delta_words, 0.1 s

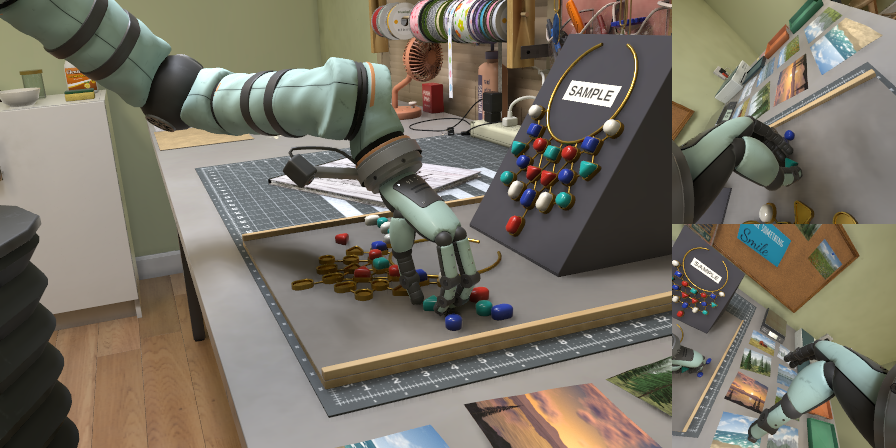R 23 -39 451, 0 100 0, 100 0 -10, 81, tips 13 -10 103, 18 89 104, 3 90 105. L 69 262 583, 0 100 0, -70 0 71, 18, tips 13 -24 104, 18 -54 105, 3 -54 105. Camera 286, -2 30 95, 100 7 0

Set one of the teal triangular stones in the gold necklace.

R right 0 L right 0 close 6t500497500i500503500m500504500
